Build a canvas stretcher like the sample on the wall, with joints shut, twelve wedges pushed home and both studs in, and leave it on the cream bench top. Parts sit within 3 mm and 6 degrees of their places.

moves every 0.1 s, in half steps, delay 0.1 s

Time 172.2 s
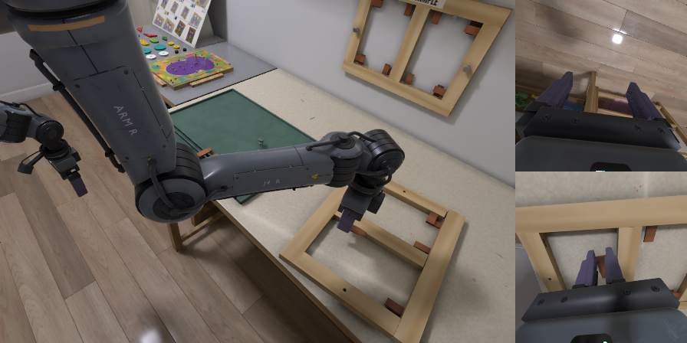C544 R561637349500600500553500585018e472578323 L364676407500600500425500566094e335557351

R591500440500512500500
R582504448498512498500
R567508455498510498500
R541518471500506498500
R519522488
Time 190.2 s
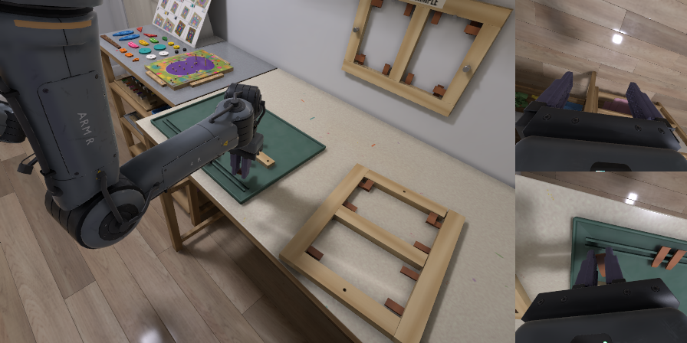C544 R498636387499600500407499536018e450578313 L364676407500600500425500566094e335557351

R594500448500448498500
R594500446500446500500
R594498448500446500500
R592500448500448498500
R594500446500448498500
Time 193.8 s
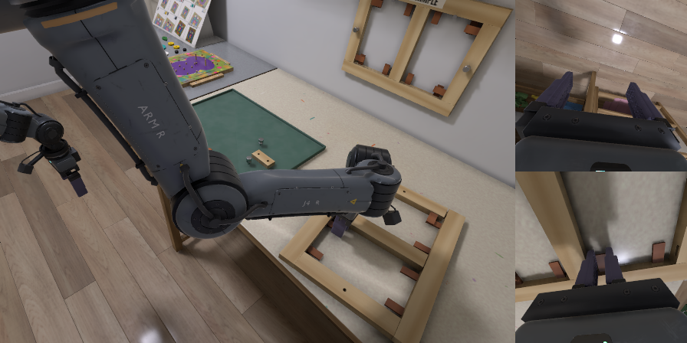C544 R558646354500600500436500423018e487574315 L364676407500600500425500566094e335557351

R500500500
hold
hold
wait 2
R500494500
R498482500
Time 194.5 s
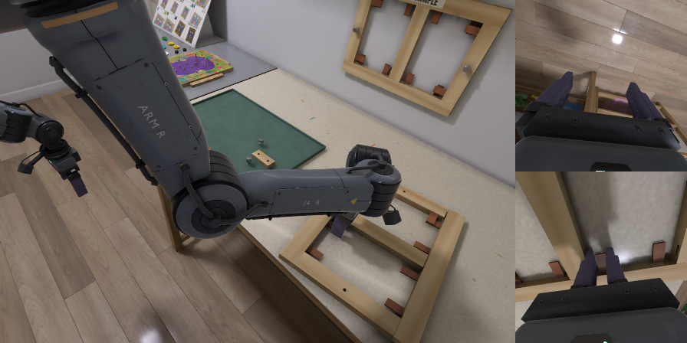C544 R558646354500600500436500423021e487574315 L364676407500600500425500566094e335557351

R495462505500504500500
R483448512500510500500
R459450525500522500500
R436462536498534502503
R419480544498542502500
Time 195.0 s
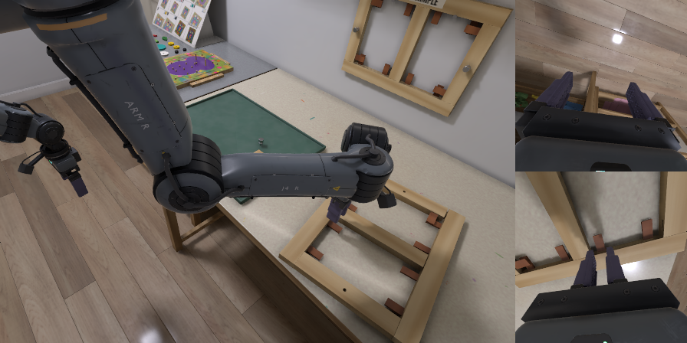C544 R552635358501600501427501431021e478576326 L364677407500600500425500566094e335557351

R411492549498548500500
R408498552500550500500
R408502552500550502500
R410502553500548502500
R412500553500548500500
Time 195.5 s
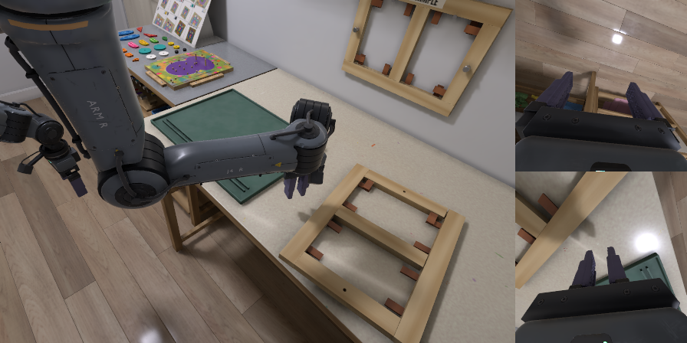C544 R527633372500600500404500471024e457578329 L364676407500600500425500566094e335557351

R412500551500550500500
R410500551500550500500
R410500553502548500500
R410502553502548502500
R412502551500548502500
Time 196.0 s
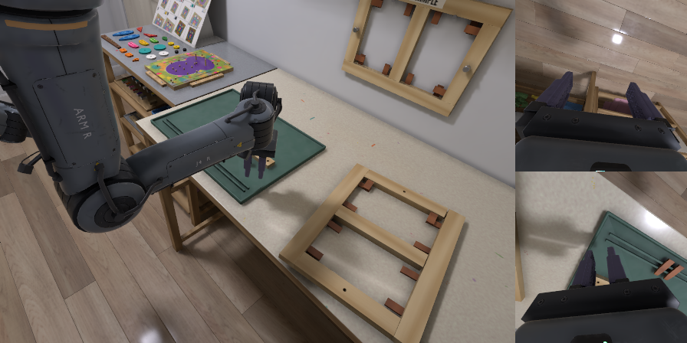C544 R502633387501600500402501518024e449578319 L364676407500600500425500566094e335557351

R412500551500548500500
R410500551500550500500
R412500551502548502500
R419500548502544502500
R432500541500538502500
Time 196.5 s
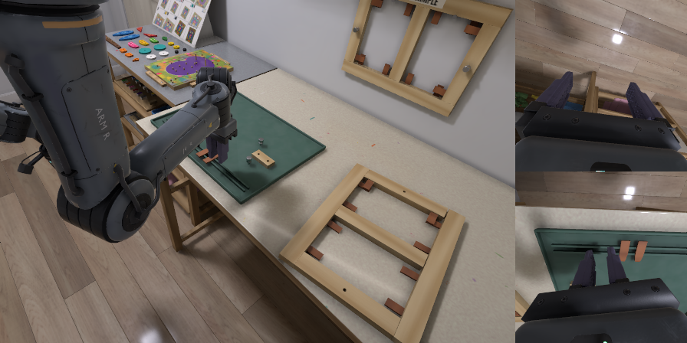C544 R480633400500600500418500557024e453579315 L364676407500600500425500566094e335557351

R455500526500526500500
R476498515502512500500
R491500505500504502500
hold
R500500500500500500500
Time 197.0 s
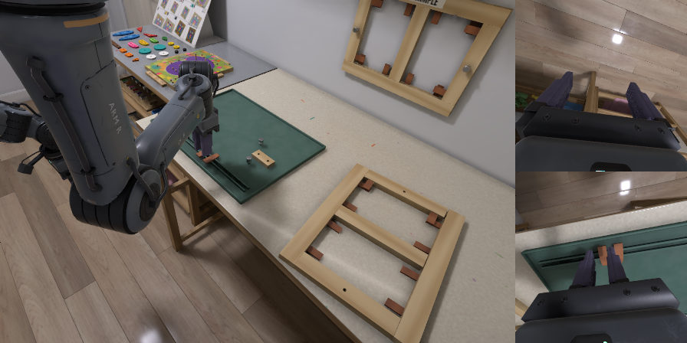C544 R468633406500600500431500573024e455579318 L364676407500600500425500566094e335557351

hold
hold
R504504503
R507510505
R505522505
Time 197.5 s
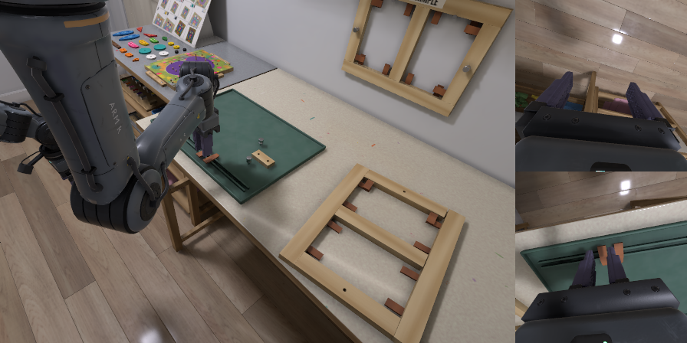C544 R469634407500600500431500573024e455579318 L364676407500600500425500566094e335557351

R502532502
R500538500
R500538500
R500526500
R500512500
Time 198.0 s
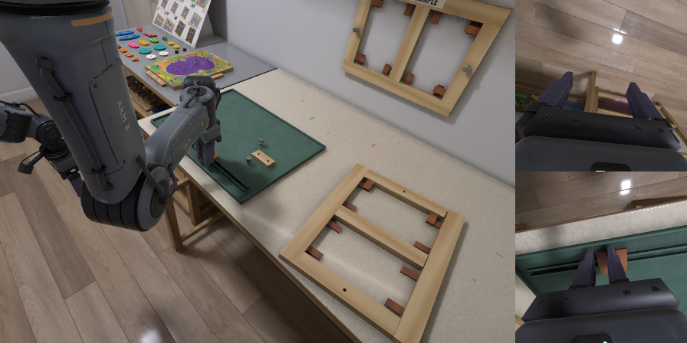C544 R469642407500600500431500573024e458579319 L364676407500600500425500566094e335557351

R500504498
hold
R500500500
R500500500502500500493
hold
R500500500
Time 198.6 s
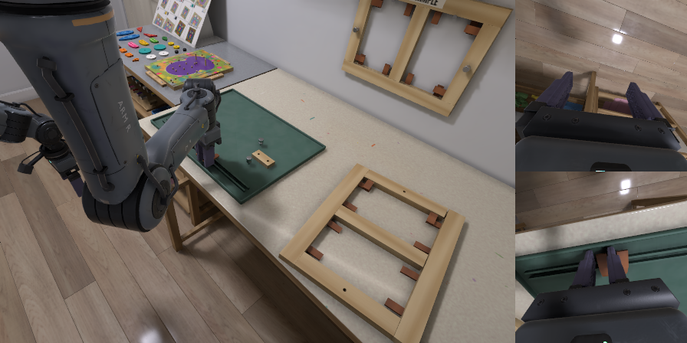C544 R469644407500600500431500573024e459579318 L364676407500600500425500566094e335557351

hold
hold
hold
R502488498498502500500
R507474495500506500500
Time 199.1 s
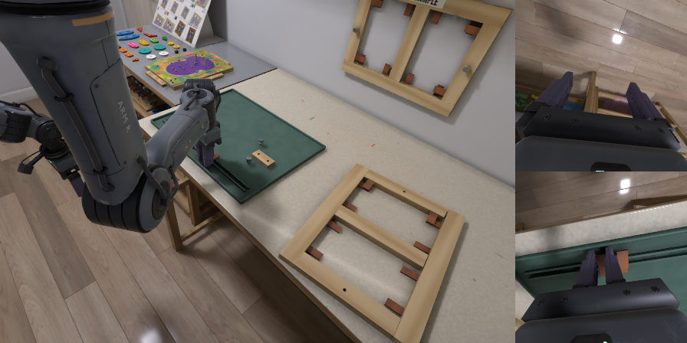C544 R470643407500600500431500573018e459579318 L364676407500600500425500566094e335557351

R524468481500520500500
R545468460500536500500
R568480443500550500500
R580494434500560500500
R586500431498566500500
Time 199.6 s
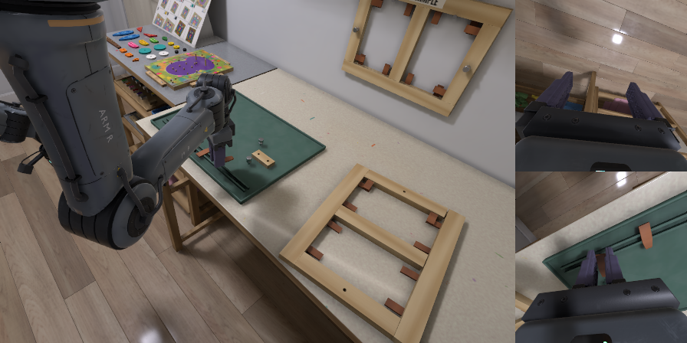C544 R479636399500600501453499588018e454579312 L364676407500600500425500566094e335557351

R588500431498568500500
R588500431500568498500
R588500429500568498500
R588500429500568500500
R586500431500566500500
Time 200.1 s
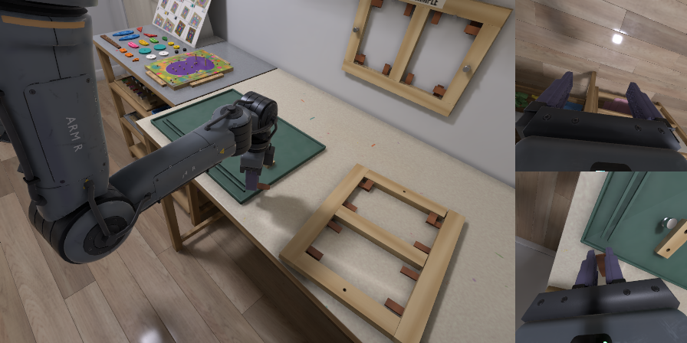C544 R506636377500600500522500598018e448578307 L364676407500600500425500566094e335557351

R586500433500566498500
R588500431498568498500
R590500430498568498500
R590500430500566498500
R588500431500566500500
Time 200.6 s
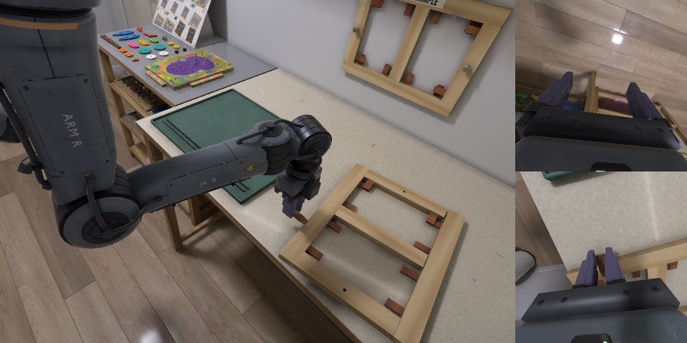C544 R530636357500600500577500564018e450578313 L364676407500600500425500566094e335557351

R588500431498568500500
R590500430498568498500
R590500428500566498500
R588498431500566500500
R586498431498566500500
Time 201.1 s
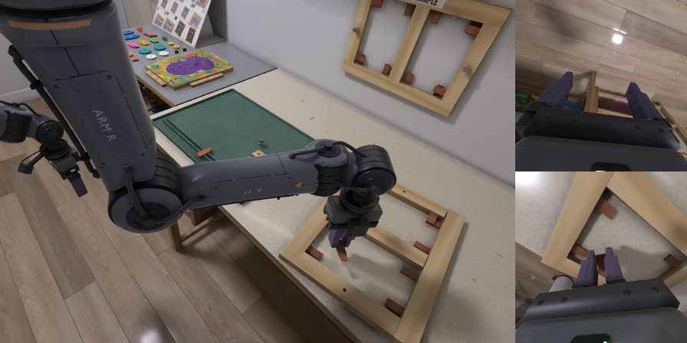C544 R554637337500600500600500504018e464579319 L364676407500600500425500566094e335557351

R588498431498568498500
R586500431500566498500e577482505
R577504438500558500500
R564510448498548500500
R542516469498532498500
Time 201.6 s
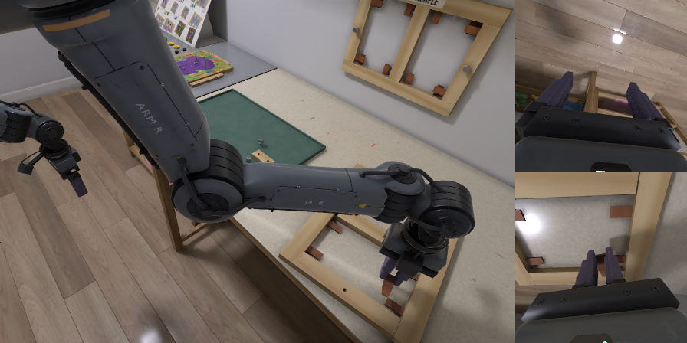C544 R577637318499600500584501446018e487574321 L364676407500600500425500566094e335557351

R518522486500514498500
R502518498
hold
hold
hold
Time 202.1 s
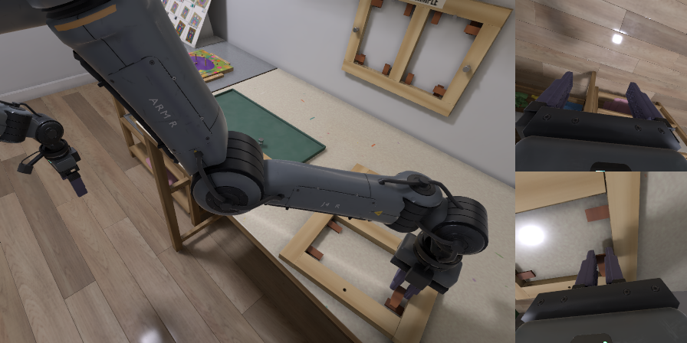C544 R581641315500600500578500438018e493571323 L364676407500600500425500566094e335557351

hold
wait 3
R498502502500498500500
R498508502
R500512502500498500500
R500514500
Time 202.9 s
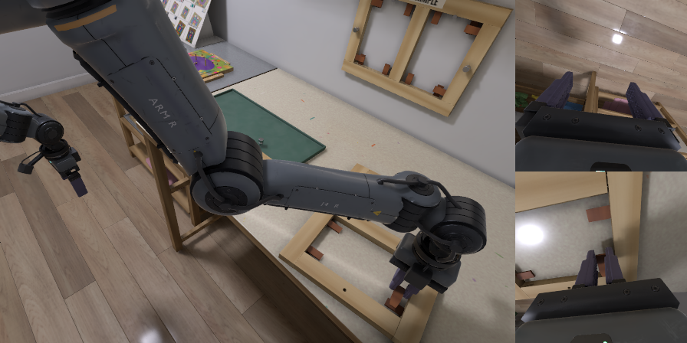C544 R580642316500600500579500439018e493571323 L364676407500600500425500566094e335557351

R500514498
R498508496
R495502493
R491502489
R488502485
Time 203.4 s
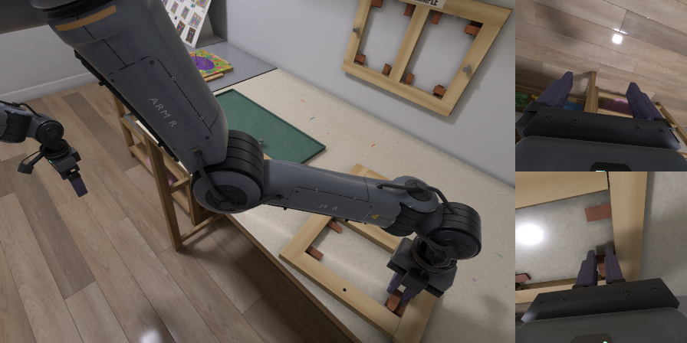C544 R580644315500600500579500439018e493571323 L364676407500600500425500566094e335557351

R488500483
R490500485
R495500491
R498500496500500500503
hold
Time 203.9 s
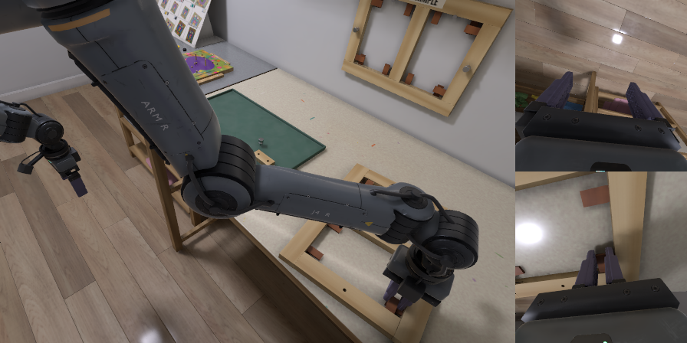C544 R577644311500600500579500439018e490573322 L364676407500600500425500566094e335557351

hold
hold
hold
hold
hold
R500490500
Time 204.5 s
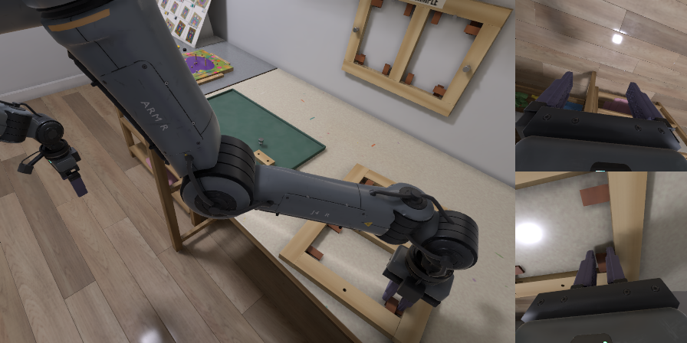C544 R577644311500600500579500439021e490573322 L364676407500600500425500566094e335557351

R498478500
R489460507500492500500
R476448519500482500503
R453458542500466500500
R433478561500452502500
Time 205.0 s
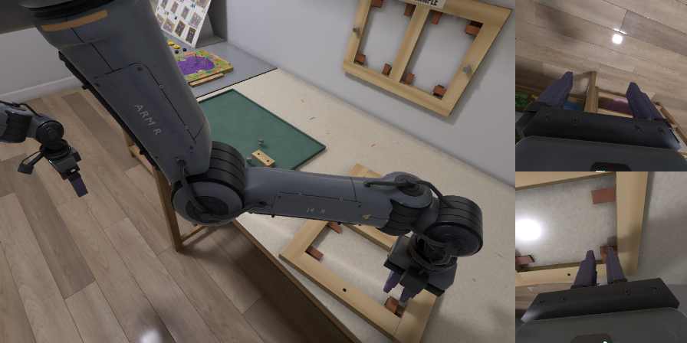C544 R574636313501600500583499445021e486574320 L364677407500600500425500566094e335557351

R418494571500442502500
R416500573500438500500
R414500573500436500500
R415500575500436502500
R415502575500438502500
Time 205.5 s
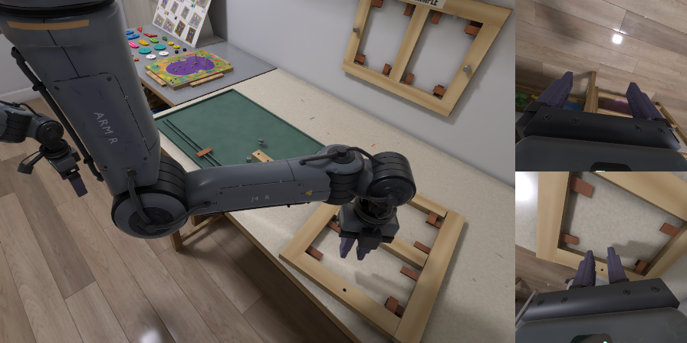C544 R553633332501600499600499496024e465579317 L364676407500600500425500566094e335557351

R417502575502438502500
R416500573502438502500
R417500575500438500500e451494482
R416500573500438500500e461494479
R414502573500438502500
